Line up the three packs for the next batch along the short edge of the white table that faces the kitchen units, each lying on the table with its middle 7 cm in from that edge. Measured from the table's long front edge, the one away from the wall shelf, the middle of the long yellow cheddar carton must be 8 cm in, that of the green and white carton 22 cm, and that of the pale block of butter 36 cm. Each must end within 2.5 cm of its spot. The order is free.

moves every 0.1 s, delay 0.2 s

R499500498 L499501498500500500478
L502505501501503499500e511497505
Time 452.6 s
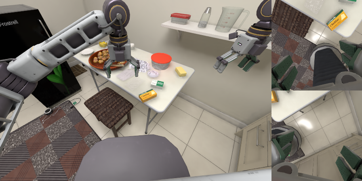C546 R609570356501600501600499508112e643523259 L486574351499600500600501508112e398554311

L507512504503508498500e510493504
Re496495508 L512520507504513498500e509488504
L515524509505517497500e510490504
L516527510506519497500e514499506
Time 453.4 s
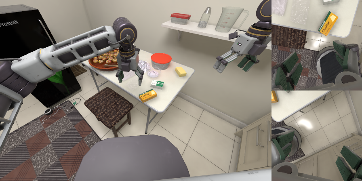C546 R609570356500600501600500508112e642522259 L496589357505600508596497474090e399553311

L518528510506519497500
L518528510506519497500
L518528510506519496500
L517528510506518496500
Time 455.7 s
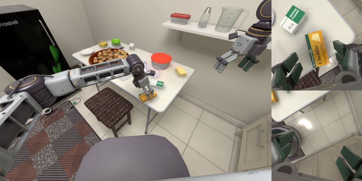C546 R609570356500600501600500508112e643522259 L517621370529594517550500414090e407568313

L505515503e525464509
Re496495508 L501508502e521482505
hold
hold
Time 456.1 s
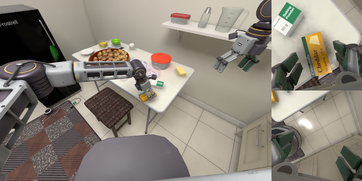C546 R609570356500600501600500508112e642522259 L520629372530594517549500413090e412553316

hold
hold
L500503499502500497500
L501504500504500495500
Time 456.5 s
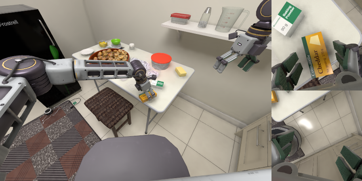C546 R609570356500600501600499508112e642522259 L520630372530594517549500413090e413551316

L500505500504500494500
L500504499503500494500
L500504499503500494500
L500503499503501495500
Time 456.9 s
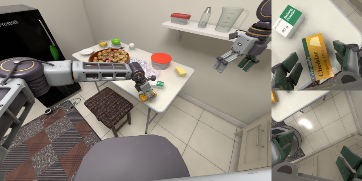C546 R609570356500600501600500508112e642522259 L521631372535591520549500413090e410553315

L499505500503500496500
L500506500502500497500
L500505499501500498500
hold
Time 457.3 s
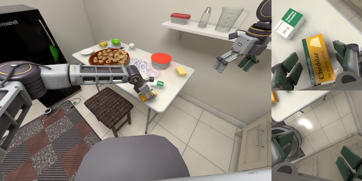C546 R609570356500600501600500508112e642522259 L521632372542588524548500413090e407555314

hold
L499500499501500500462
hold
hold
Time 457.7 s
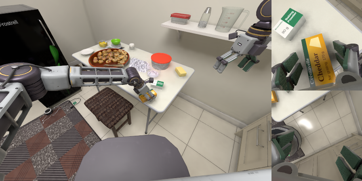C546 R609570356500600501600500508112e642522259 L522634373543587524548500413090e406556314

hold
hold
hold
hold
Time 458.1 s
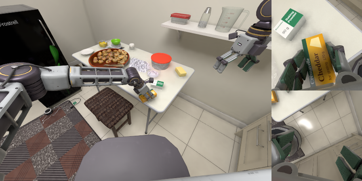C546 R609570356500600501600500508112e642522259 L522634373543587525548501412057e406556314

L499500499500500500490
hold
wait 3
L500489498500497500500
L504478496500493500500
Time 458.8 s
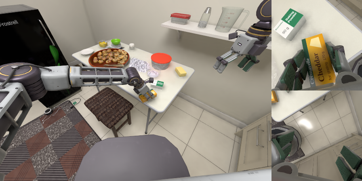C546 R609570356500600501600500508112e642522259 L522634373543587524548500412057e406556314

L513473491500489500500
L523479485500485500500
L530489482500483500500
L530498481500484499500
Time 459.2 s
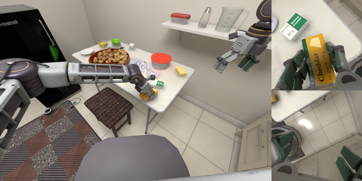C546 R609570356500600501600500508112e643522259 L524627371541587528556500417057e408552314

L524506484500487499500
L514509490500490500500
L506507495500494500500
hold
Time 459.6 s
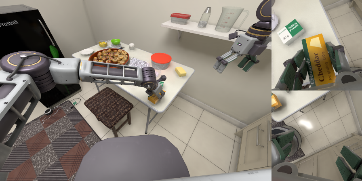C546 R609570356500600501600500508112e642522259 L536625365534587537573500432057e419548317

hold
hold
L498509498
L498518498500501500500
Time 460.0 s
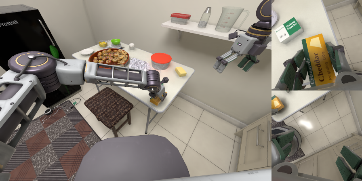C546 R609570356500600501600500508112e642522259 L538627364532587538576500436057e422549318

L498520498
L498515499
hold
L499502498
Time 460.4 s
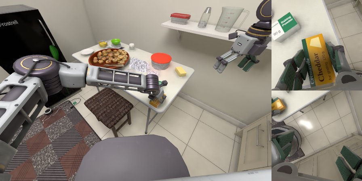C546 R609570356500600501600500508112e642522259 L537633364533587538576500435057e422552318

hold
hold
L499502499499500499520
hold
hold
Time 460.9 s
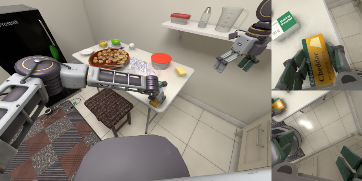C546 R609570356500600501600500508112e642522259 L537634364532587538576500435057e423552318

hold
hold
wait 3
R499508500505500502474 L494489493
R498516503510500503500 L489477488
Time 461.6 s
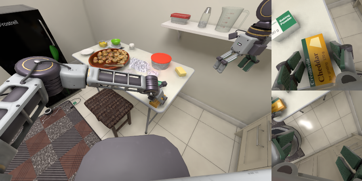C546 R609570356500600501600500508112e642522259 L537634364533587537576499435077e422553318

R498520504512500504500 L485474485
R498519504512499504500 L482479485
R498520503511499504500 L480482485
R497519504511499504500 L479484486
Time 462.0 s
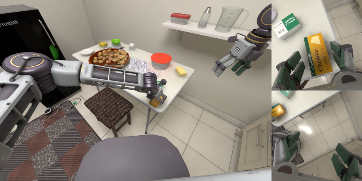C546 R609575358497599512600502509087e646533256 L534627360533587538576499435078e417549317

R496519505510500504500e501552501 L478487485e497498498
R496519506510500503500e499537497 L478488486e490492496
R497520507511499503500e498527493 L476489485500500500500
R496524513514499504500e495536492 L470486481
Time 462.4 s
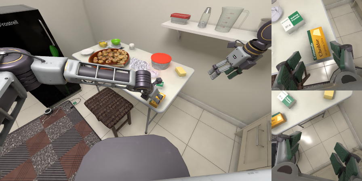C546 R608581361491596526599507511086e649560256 L527620355533587538576499435077e408544314

R495531520517499505500 L466484478
R494536528518499505500 L469484481
R493537534518499504500 L477489486
R493538540516499503500 L487494492
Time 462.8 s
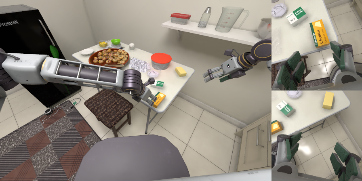C546 R607590367485589543599510513086e646578252 L516615349533586538576499435078e396540309

R494534543513499502500 L495499496
R495526539509499501500
R496519533506500500500e487517529
R496515530504500499500e481526531
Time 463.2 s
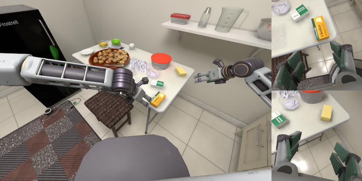C546 R604607385479575562598513517086e643586253 L508610344533586538576499435077e390538305

R495513531e474532537
R494512534500500498500e467535543
R493511534498500497500e465529546
R493510537497500496500e461522550
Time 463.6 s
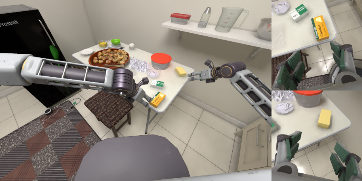C546 R603614399479572566598511519086e638594263 L508610344533587538576499435078e390538305

R494508540496500496500e455517555
R494507540494500495500e451510558
R493506540493500495500e449500560
R493504538492500494500e450489558
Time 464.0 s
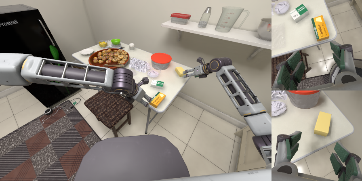C546 R602619415482576563598508518086e623604280 L509610344533587538576499435078e390538305

R493502535492500494500e454478555
R493500532492501494500
R496498523494501495500
R498496511
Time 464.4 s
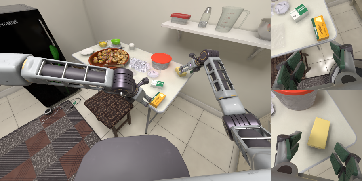C546 R600622431487583554598503518086e605602301 L509610343533587538576499435077e390538305

hold
hold
R500498498
R499504501
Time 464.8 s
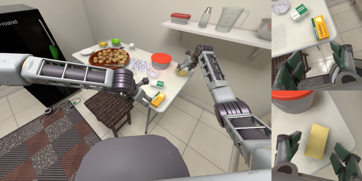C546 R599622438491587549598500517086e599595309 L509610343533587538576499435078e390538305

R498513508
R497520512
R497518510
R498512506501501499500
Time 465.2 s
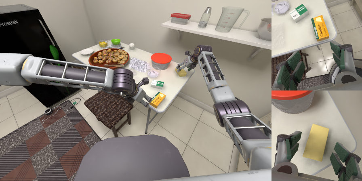C546 R599623439491587549599500517086e598595310 L509610343533587538576499435078e390538305

R499505501
hold
R499499497
R499499497500500500464
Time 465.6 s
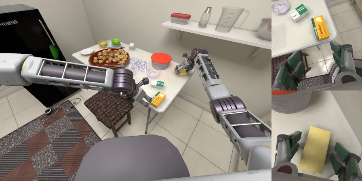C546 R599630443492587549599500517086e595593313 L509610343533587537576499435077e390538305

hold
hold
hold
hold
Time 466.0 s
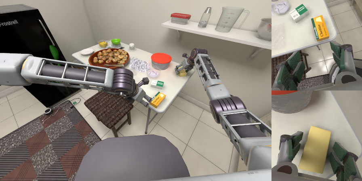C546 R599630444492587549599500517072e595593313 L509610343533587538576499435077e390538305

hold
R500500497500500500494
hold
hold
hold
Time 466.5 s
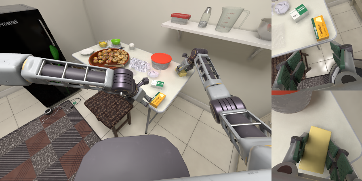C546 R599630444492587549599500517053e595593313 L509610343533587538576499435078e390538305

hold
R498489497501496500500
R497478494501492500500
R493472488500487500500
R489476480500483501500
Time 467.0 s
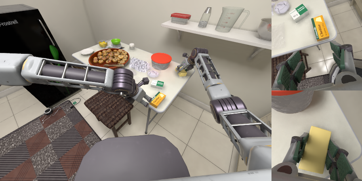C546 R599629443491587549598500519053e595593312 L509610343533587537576499435077e390538305

R485486474500481501500
R484494471500481501500
R483498469500480501500
R483499469500480501500
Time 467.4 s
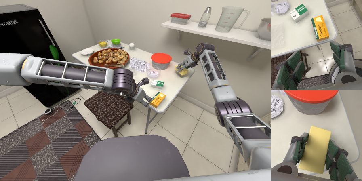C546 R594620435479586546590499543052e599595309 L509610343533587538576499435078e390538305

R483501469499480500500
R484502471499481500500
R487506478500485501500
R492509485500488501500
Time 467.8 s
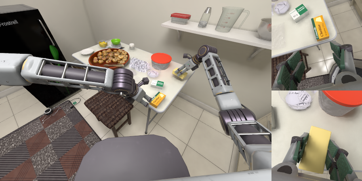C546 R587620423468587538575499566052e604600303 L509610343533587537576499435077e390538305

R496507492
hold
R499499498500500500506
hold
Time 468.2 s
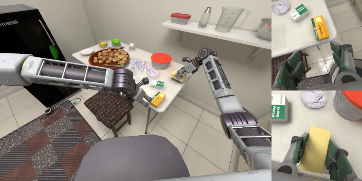C546 R584623418462586533565499576052e605603300 L509610343533587537576499435077e390538305

R499499498
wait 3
R499499498
R498499497
hold
hold
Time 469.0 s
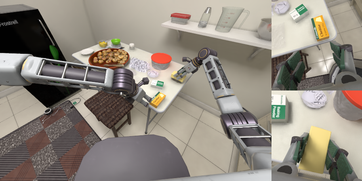C546 R584623418462587533565500576052e605603300 L509610343533587537576499435077e390538305

hold
R500508498
R500517498
R499519498499499500500
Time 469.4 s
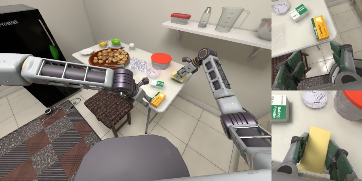C546 R584623418462587533565500576052e605603300 L509610343533587537576499435077e390538305

R499514498
R500506498500500500500
R500502498
hold
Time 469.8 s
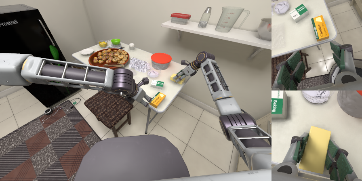C546 R584630418462587532564501577052e604604299 L509610343533587537576499435077e390538305

hold
R499501498500500500522
hold
hold
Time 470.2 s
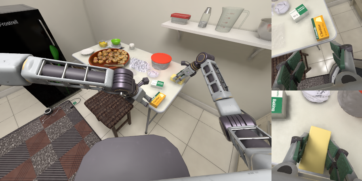C546 R584630418462587532564500576052e605605299 L509610344533587538576499435078e390538305

hold
hold
hold
R504486495
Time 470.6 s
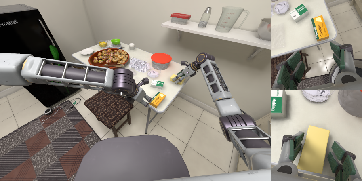C546 R584630418462587532564500577075e605605299 L509610343533587537576499435078e390538305

R507473491500500499518
R497466485498496496500
R480471482496492493500
R464482482495490491500
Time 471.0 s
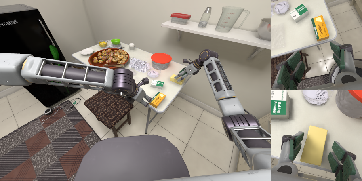C546 R586623415463587532564500577080e606604298 L509610343533587537576499435078e390538305

R453494484494489491500
R448501485493489491500
R448502485494489491500
R448501484494489491500
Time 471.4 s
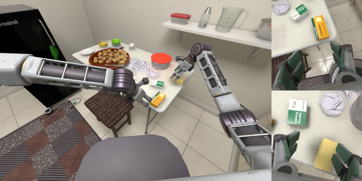C546 R571617408470593520552498585093e604602302 L509610344533587537576499435077e390538305

R450501485495490491500
R459501488496491492500
R470501491497493495500
R484500494498497498500
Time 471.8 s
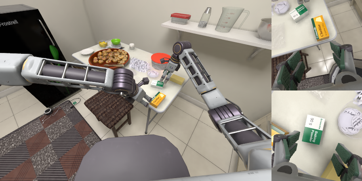C546 R550618403481598510539499592093e596600308 L509610343533587537576499435078e390538305

R494500497499499499500
hold
hold
R496512500
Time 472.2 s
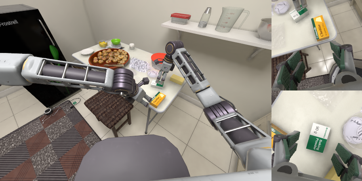C546 R545618401484599506535500594093e591600310 L509610344533587538576499435077e390538305

R493523502
R491530503
R492526503500500501500
R494522502
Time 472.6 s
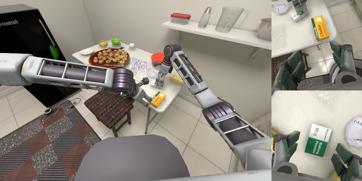C546 R543624402484599506535500594093e590601310 L509610344533587538576499435077e390538305

R495516501
hold
R498502499
hold
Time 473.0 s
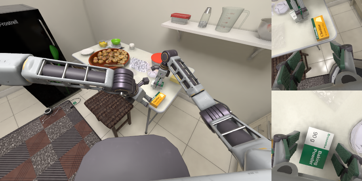C546 R541633404483598506535501594093e588603309 L509610343533587537576499435077e390538305

R500500498500500500461
hold
hold
R499500499
